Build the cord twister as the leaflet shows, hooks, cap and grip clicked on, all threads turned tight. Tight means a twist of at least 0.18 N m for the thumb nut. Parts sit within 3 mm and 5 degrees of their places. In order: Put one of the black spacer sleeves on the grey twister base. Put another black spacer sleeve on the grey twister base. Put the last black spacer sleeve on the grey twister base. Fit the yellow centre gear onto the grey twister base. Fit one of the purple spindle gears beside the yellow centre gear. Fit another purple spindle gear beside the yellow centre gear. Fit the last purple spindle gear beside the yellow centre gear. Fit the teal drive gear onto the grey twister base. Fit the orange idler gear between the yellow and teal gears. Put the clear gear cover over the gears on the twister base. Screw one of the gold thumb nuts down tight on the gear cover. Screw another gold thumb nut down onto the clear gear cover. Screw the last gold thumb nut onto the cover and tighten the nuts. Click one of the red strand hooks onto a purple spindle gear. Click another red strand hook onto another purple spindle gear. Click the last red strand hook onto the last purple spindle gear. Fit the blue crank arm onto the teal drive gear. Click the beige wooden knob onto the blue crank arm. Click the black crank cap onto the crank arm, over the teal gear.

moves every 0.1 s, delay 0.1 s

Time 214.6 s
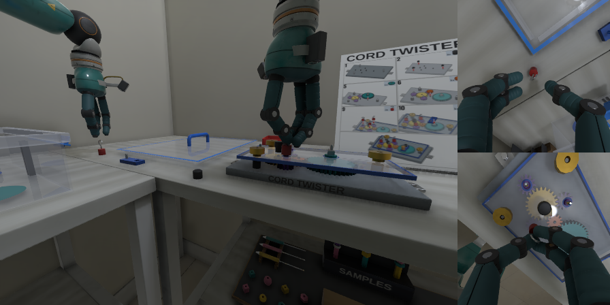C512 R523509316504600501590496544000t500496641i512508644m488505645e580434271 L414508361500600500539500408030t500524646i512477647m488477647e382440294 E528512

R501499500t500495501i500505501m500505500
Ri500505501
R498500502
R496501504t500496501m500504501
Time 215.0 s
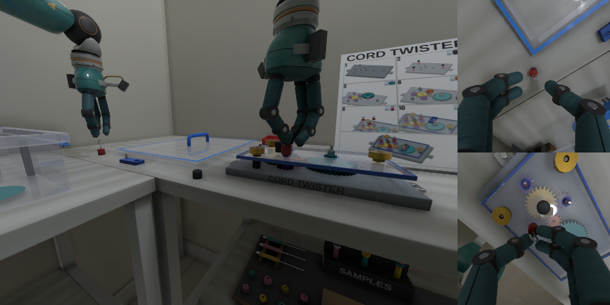C512 R523508315504600500590497544003t500491642i512512645m488510645e579434271 L414508361500600500539500408030t500524646i512477647m488477647e382440294 E528512

R496504503t500494502i500502501m500505501
R498507501t500494502i500502501
R500508500t500495502i500502501m500504501
R501507500i500502501
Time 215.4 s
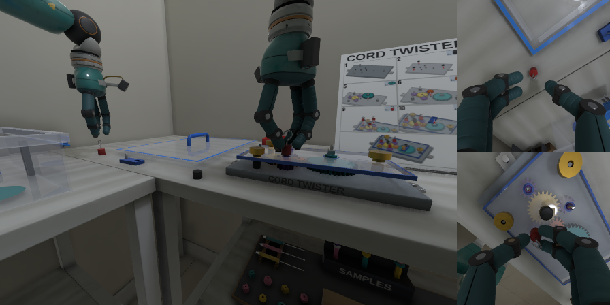C512 R522510317504600500590497544012t500486644i512514645m488514646e578435272 L414508361500600500539500408030t500524646i512477647m488477647e382440294 E528512

R500504500t500498501
hold
R500500500
hold
Rt500504500i500497500m500497500 L500502500t500496500i500503500m500504500e500495501
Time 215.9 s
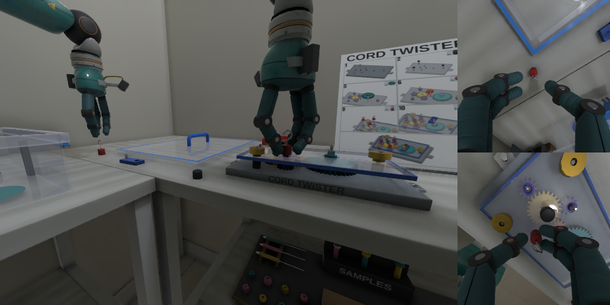C512 R522512316504600500590497544015t500483645i512516646m488516646e578436273 L414508361500600500539500408030t500524646i512477647m488477647e382440294 E528512

Ri500496500m500496500 L500509499t500497499i500502499m500502499
Rt500504500 L500517499t500497500i500503500m500503500
Rt500504500i500496500m500496500 L500522499t500497499
Rt500499500i500501500m500496500 L500521500i500501500m500501500
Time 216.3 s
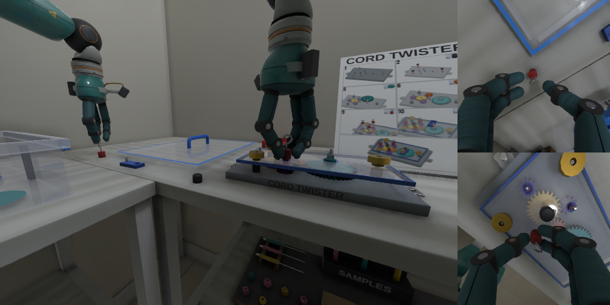C512 R522513316504600500590497544009t500487645i512513646m488513646e578437273 L414514360500600500539500408024t500521645i512480646m488479646e382441295 E528512

Rt500501500i500499500m500501500 L500518499i500501500
Rt500502499m500500499 L500513500t500501500m500501500
R500498500t500503499i500498500
R500495500m500499500 L500502500
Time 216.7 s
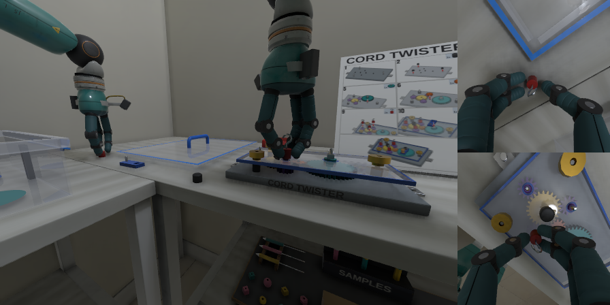C512 R522513316504600500590497544009t500487645i512513647m488513646e578437273 L414521360500600500539500408022t500519645i512481646m488480646e382442296 E528512

R500494500i500498499
R500494500
hold
Rm500498499
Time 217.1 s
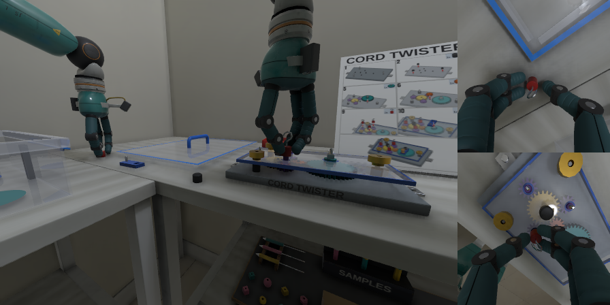C512 R522511316504600500590497544008t500487645i512512647m488513647e578436272 L414521360500600500539500408022t500520645i512481646m488481646e382442296 E528512

hold
hold
R500502500t500501500m500499500 Lt500496500i500505500m500505500
R500503500t500501500i500501500m500501500
Rt500498500i500502500m500502500
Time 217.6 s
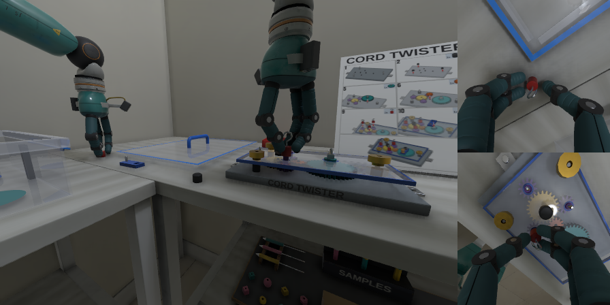C512 R522511316504600500590497544008t500487645i512512646m488512646e578436272 L414521360500600500539500408021t500520645i512482646m488481646e382442296 E528512

Rt500497500i500503500m500504500 Lt500496500i500505500m500505500
Rt500495500i500504500m500505500 Li500505500m500505500
R500498500t500494500i500505500m500505500 Lt500496501i500505500
R500493500m500504500 Lt500496501i500505500m500505500
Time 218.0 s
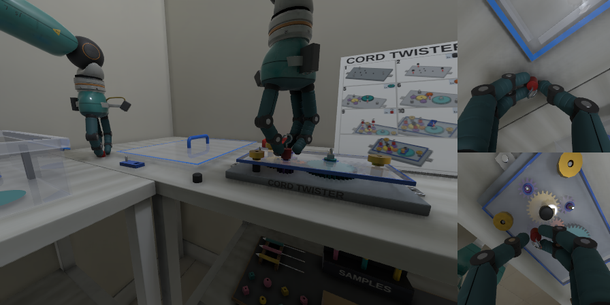C512 R522511316504600500590497544015t500484646i512515646m488516646e578436272 L414521360500600500539500408009t500514645i512488647m488488647e382442296 E528512

R500486500t500497500i500503500 L500499500t500501500i500501500m500505500
R501476499 L501495499t500498499i500502499m500502499
R505470497 L503489499t500494497i500504498m500503498
R524474490e520485483 L510480497t500492497i500504498
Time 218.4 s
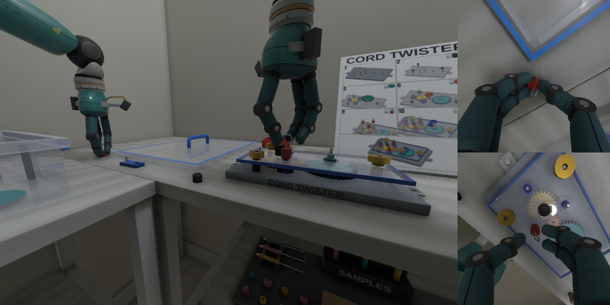C512 R522506316504600500590497544022t500480646i512519646m488519646e578434271 L414520360500600500539500408008t500515646i512489647m488490647e382441296 E528512

R543483482e537488475 L520472495
R556492477e548494468 L533469491i500504499m500504499
R559497475e550499464 L545471489500501500500i500505498m500505498
R560500474499500501500e548503460 L554480486
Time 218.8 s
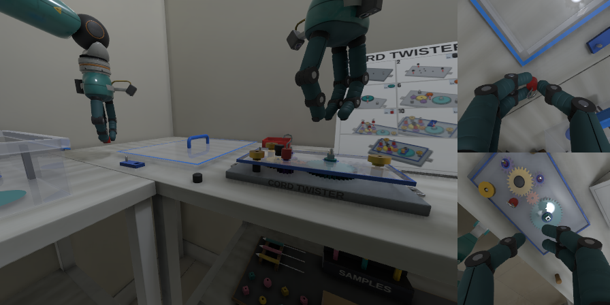C512 R538497310504600501590496544022t500480646i512519646m488519646e592429261 L422509358500600500539500408006t500512645i512490647m488489647e382441295 E528512

R561501474e544505457 L559489484499501500500t500494498i500506498
R561501474e540507455 L560496483t500493497m500505498
R560500475e535508454 L560499484499501500500
R560500474e531509452 L561500484
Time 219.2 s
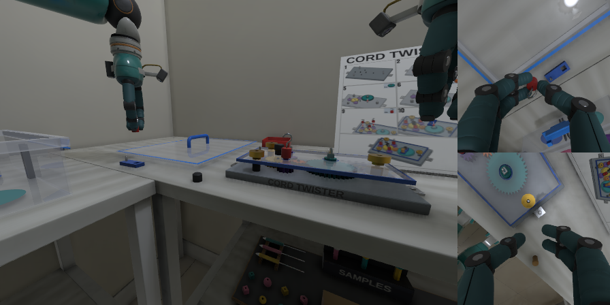C512 R563497298502600500590498544022t500480646i512519646m488519646e611431242 L446503351499600500537500407005t500512645i512490647m488490646e387446306 E528512

R560501474e527511451 L561501483m500506498
R561500474499500500500e522511450 L561500483500501499500
R560500474e517512452 L561500483t500493497i500506497e546518538
R560499474e513513455 L560500483500501500500e552514536
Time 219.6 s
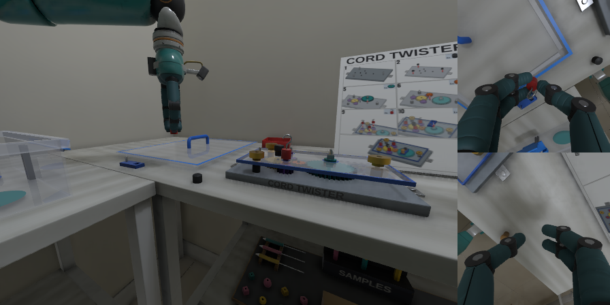C512 R592497286502600500590499544022t500480646i512519646m488519646e625437216 L475503343500600500536500407005t500512645i512490647m488490646e406458327 E528512

R560500474500500500500e510513456 L560500483e556512530
R560502474e506511461 L558502484t500492497i500506498e557511523
R559504474 L555503485500501500500e555507518
R556510475499500500500 L548505487e548506512
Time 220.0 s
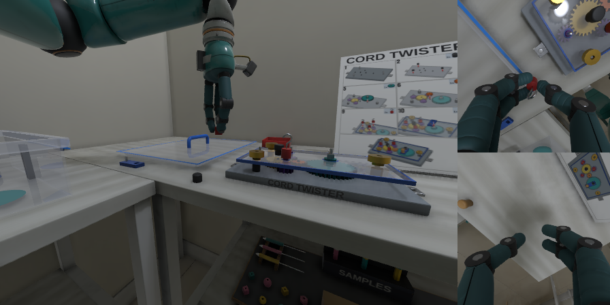C512 R618498275501600500590499544022t500480646i512519646m488519646e627442198 L500504335499600500535500406005t500512645i512490646m488490646e430462338 E528512

R551517478e502513479 L538507489500501499500
R540521483e501513485 L526509493
R529521487500500500500 L516508496
R519517492 L508503498
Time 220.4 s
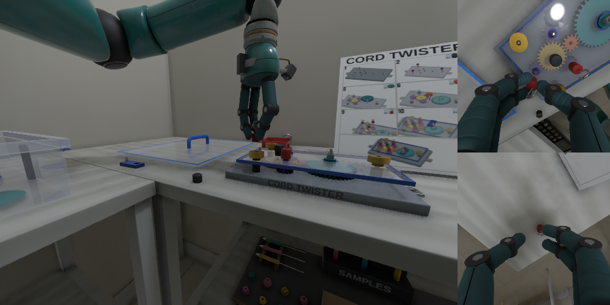C512 R637505266500600500590500544022t500480646i512519646m488519646e628446191 L515506331500600500534500406005t500512645i512490646m488490646e443465340 E528512

R512515494
R506507498
R502502500
hold
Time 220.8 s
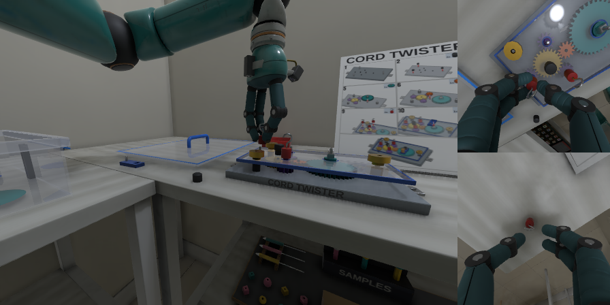C512 R642510264500600500590500544022t500480646i512519646m488519646e628447190 L516507331500600500534500406005t500512645i512490646m488490646e444465340 E528512

hold
R499500500 L498500500500500501500
L496501500
L497502500
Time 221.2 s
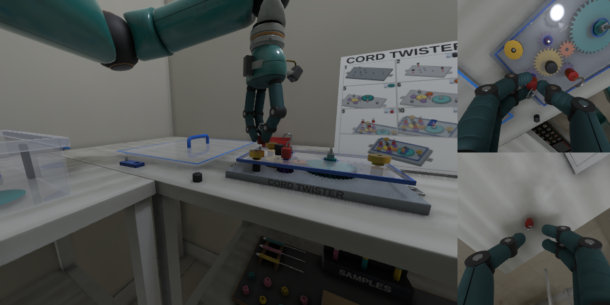C512 R642510264500600500590500544022t500480646i512519646m488519646e628447190 L515507331499600500534500406005t500512645i512490646m488490646e443465340 E528512

L499502500
L500503500
L500505500
L500506500
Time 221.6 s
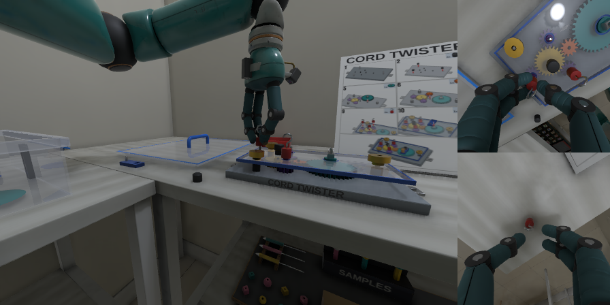C512 R642510264500600500590500544022t500480646i512519646m488519646e628447190 L515509331499600500534500406005t500512645i512490646m488490646e443466340 E528512

L500506500
L500505500
L500503500
hold
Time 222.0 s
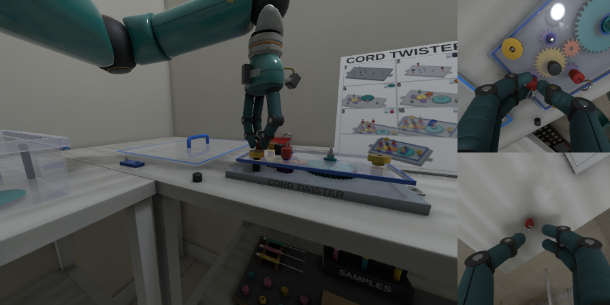C512 R642510264500600500590500544022t500480646i512519646m488519646e628447190 L515511331499600500534500406005t500512645i512490646m488490646e443467340 E528512

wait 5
Lt500495498i500505498m500505498
L500501500t500499500i500501500m500501500
Lt500501500i500499500m500499500
Lt500502500i500497500m500497500
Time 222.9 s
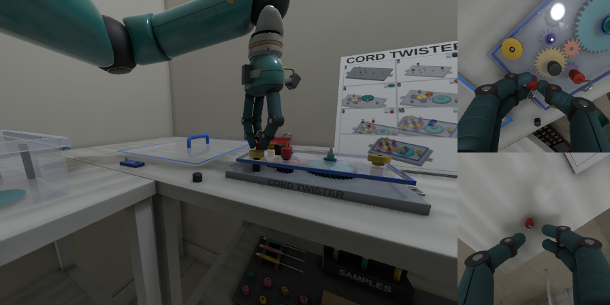C512 R642510264500600500590500544022t500480646i512519646m488519646e628447190 L515511331499600500534500406006t500513645i512490647m488490647e443467340 E528512

Lt500503500i500496500m500496500
Lt500503500i500496500m500496500
Lt500503500
Lt500501500i500497500m500498500
hold
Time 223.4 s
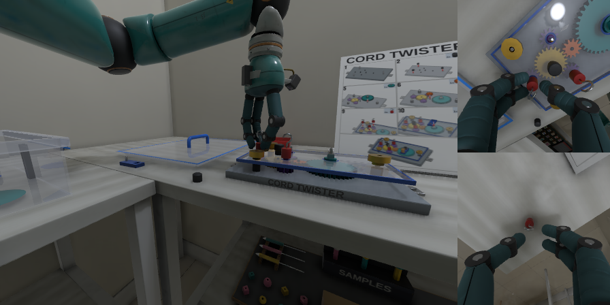C512 R642510264500600500590500544022t500480646i512519646m488519646e628447190 L515511331499600500534500406016t500517645i512484647m488485647e443467340 E528512

Li500499500m500499500
L500499500
Lt500501500
L500498500
L499495501
L498493501
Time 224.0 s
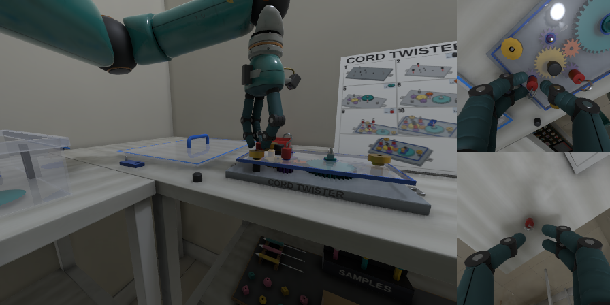C512 R642510264500600500590500544022t500480646i512519646m488519646e628447190 L515511331499600500534500406016t500517645i512484647m488484647e443467340 E528512

L496494500
L496496500
L497498501
hold
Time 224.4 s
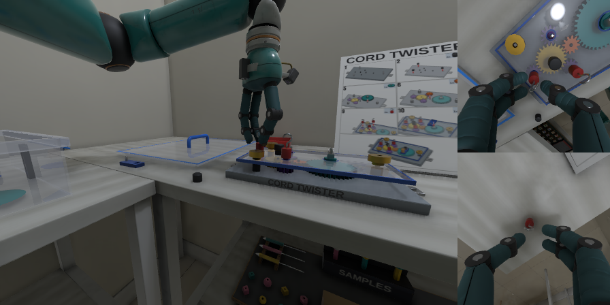C512 R642510264500600500590500544022t500480646i512519646m488519646e628447190 L514508331499600500534500406017t500518645i512484647m488484647e441466340 E528512

hold
Lt500499500i500501500m500501500
Lt500495500i500505500m500505500
hold
Lt500495500i500505500m500505500
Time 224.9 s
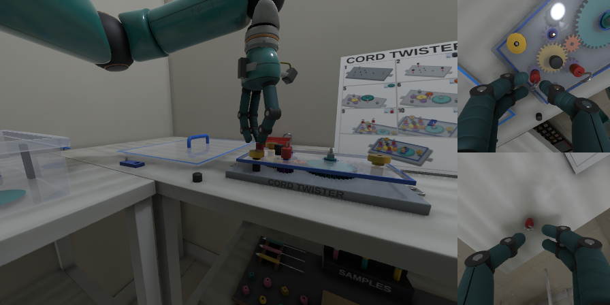C512 R642510264500600500590500544022t500480646i512519646m488519646e628447190 L513508331499600500534500406012t500515645i512486647m488486647e441466340 E528512

Lt500495498i500504498m500504498
Lt500485493i500512495m500512495
Lt500495498i500504498m500504498
Lt500490496i500509497m500509497
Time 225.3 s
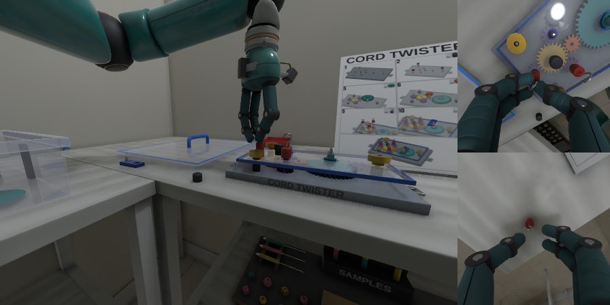C512 R642510264500600500590500544022t500480646i512519646m488519646e628447190 L513508331499600500534500406000t500506642i512493645m488494644e441466340 E528512

L500501500t500487494i500513495m500510496
L500503500t500488494i500511495m500509496e499498500
L500506500t500491496i500509497m500506498
L499509500t500495498i500506498m500503499
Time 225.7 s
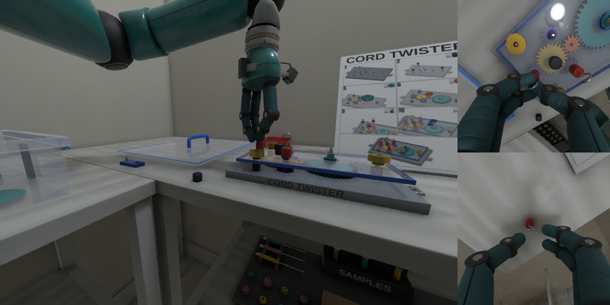C512 R642510264500600500590500544022t500480646i512519646m488519646e628447191 L514508331500600500534500406000t500504642i512494644m488498643e441465340 E528512

L499512500500500501500t500498499i500504499m500501500
L499515500t500500501i500502500m500499501
L498517501t500501501i500500501m500498501
L498518501t500500501i500501501
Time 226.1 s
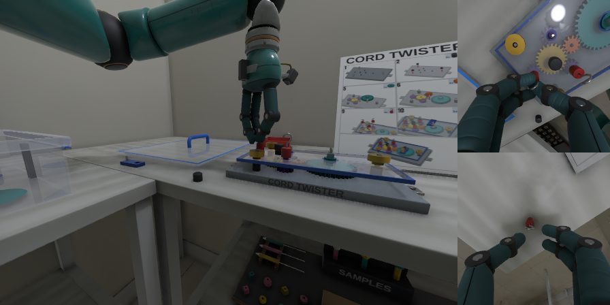C512 R642510264500600500590500544022t500480646i512519646m488519646e628447191 L514509331500600501534501406000t500505642i512494644m488496645e441465340 E528512

Lt500498500i500502500m500501499
Lt500496500i500504500m500503499
Lt500494498i500506499m500505498
Lt500492497i500508498m500506497
L498515501t500496499i500504500m500502499
L498510501t500501500i500500501m500499500
L498506501t500502500i500498500m500497500
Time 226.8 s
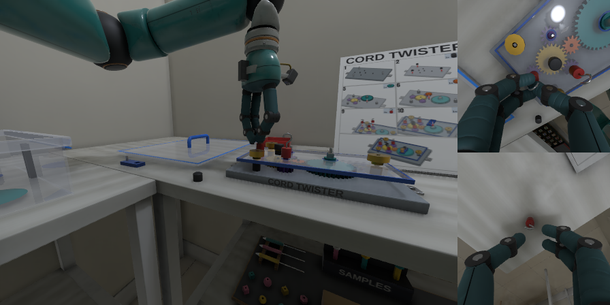C512 R642510264500600500590500544022t500480646i512519646m488519646e628447191 L514509331501600501534501406000t500505641i512494643m488497644e441465340 E528512

L499502501t500503500i500497500m500496500
L499500500t500504501i500495501m500495501
L499499500m500496501
L502499500t500503501i500496501
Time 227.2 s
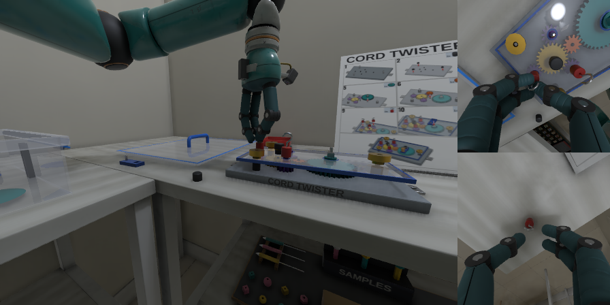C512 R642509264500600500590500544022t500480646i512519646m488519646e628447190 L513509331499600500534500406000t500508641i512492643m488493644e441465340 E528512

L505500500t500501500i500496501
L505503500t500504502i500497502m500495501
L503506500t500505502i500497502m500494501
L501508500t500506503i500497502m500494502
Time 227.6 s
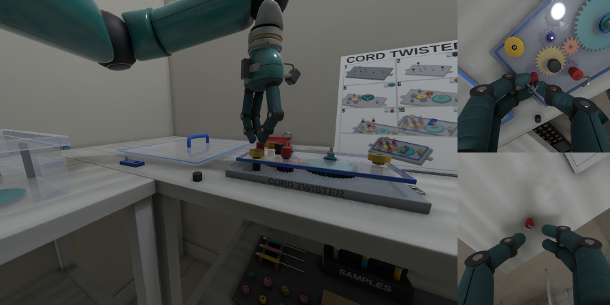C512 R642509264500600500590500544022t500480646i512519646m488519646e628447190 L515509331499600500534500406004t500510642i512488644m488491645e443465340 E528512

L500507500m500496501
L500505500t500503501
Li500499500
Li500499500m500499500
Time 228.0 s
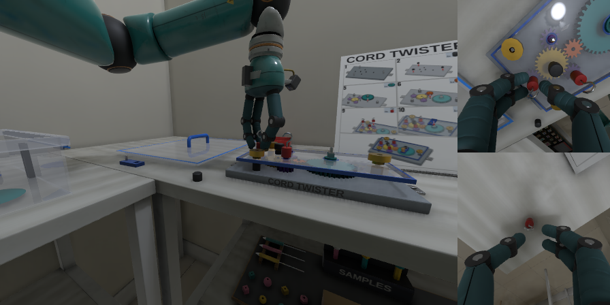C512 R642509264500600500590500544022t500480646i512519646m488519646e628447190 L515511331499600500534500406014t500516645i512485646m488485646e443467340 E528512

hold
Lm500501500
R497501500 Lt500496500i500504500m500505500
R491504500
R491508500 Lt500496500i500504500m500505500
R495513500 Lt500496500i500504500m500505500
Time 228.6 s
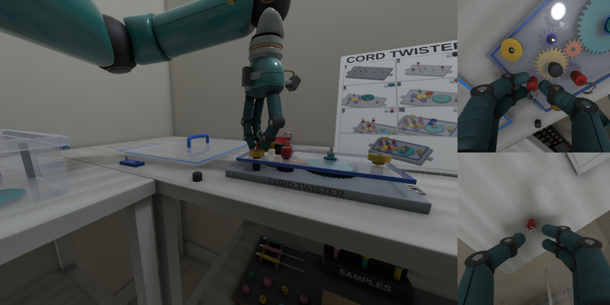C512 R640510264500600500590500544022t500480646i512519646m488519646e628447190 L515512331499600500534500406010t500515645i512487646m488487647e443467340 E528512

R499517499 Lt500501500i500499500m500505500
R500519499 Lt500499500i500501500m500501500
R500518500 L500499500t500498499i500502499m500501499
R500515500 L500496500
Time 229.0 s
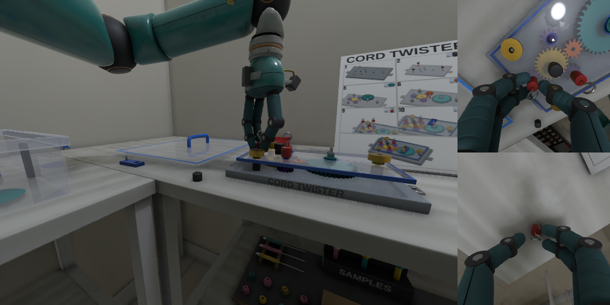C512 R639517264500600500590500544022t500480646i512519646m488519646e628448190 L515512331499600500534500406008t500514646i512487647m488491647e443467340 E528512

R500509500 L500494500t500497499m500502499
L500494500
R500501500 L500495500
hold
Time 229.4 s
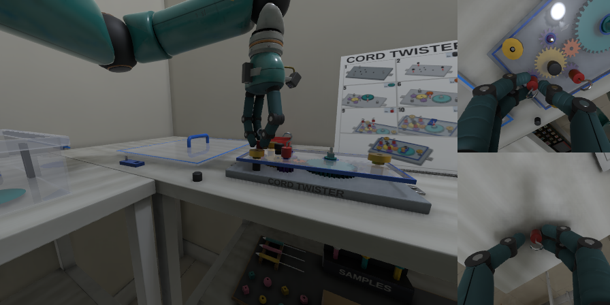C512 R639521264500600500590500544022t500480646i512519646m488519646e629449191 L515510331499600500534500406007t500514645i512488647m488490647e443466340 E528512

hold
Rt500501500
Rt500505500i500496500m500496500 L500502500t500499500i500501500m500501500
L500504500t500501500i500499500m500499500
Rt500505500i500496500m500496500 Lt500502500i500498500m500498500
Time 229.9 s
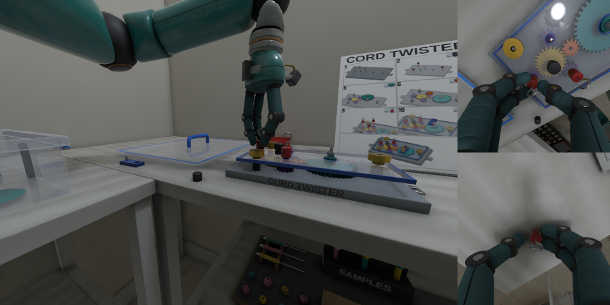C512 R639521264500600500590500544021t500481646i512519646m488519646e629449191 L515509331499600500534500406007t500513645i512488647m488491647e443466340 E528512

Rt500505500i500495500m500496500 Lt500503500i500497500m500497500
Rt500505500m500496500 L500499500t500504500i500496500m500495500
R500499500t500505500i500495500m500496500 L500498500t500508500i500491500m500489500
R499494501t500501500i500495500m500495500 L500493500t500516500i500484500m500482500
